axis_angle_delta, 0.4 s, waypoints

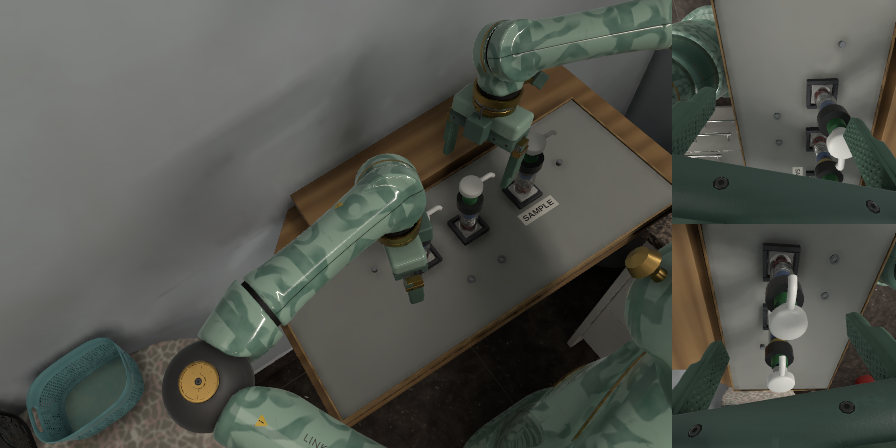R 479 -78 226, -8 25 -97, -96 -29 0, 101. L 402 120 234, 0 0 -100, 96 -27 0, 110. Base. Camera 112 248 978, 48 -9 -87, -50 -84 -19

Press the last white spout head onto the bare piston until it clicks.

right position: 3.2 -6.3 3.5; rotation: -0.74 -0.16 -0.65 15.3; gripper: 11.0
left position: 0.0 0.0 0.0
base: 0.0 0.0 0.0
